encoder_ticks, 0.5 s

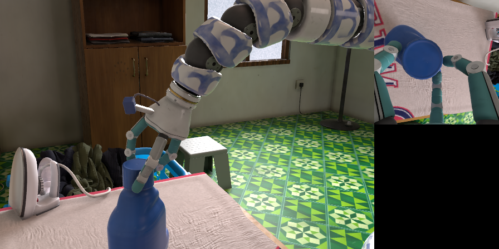R joints -51 34 25 0 -23 -23 113, 1011 -70 274, 44 -22 -87, -36 -93 6, 56, tips 0 -70 146, 17 10 146, -16 10 146. Torso joints 176. Camera 1183 559 557, -37 -88 -29, -92 39 0
1468,2433,2329,2042,1783,1785,3337,56,0,-70,146,17,10,146,-16,10,146,176

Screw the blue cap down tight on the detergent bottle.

1498,2478,2372,1997,1897,1835,2859,56,0,-70,146,17,10,146,-17,10,146,173
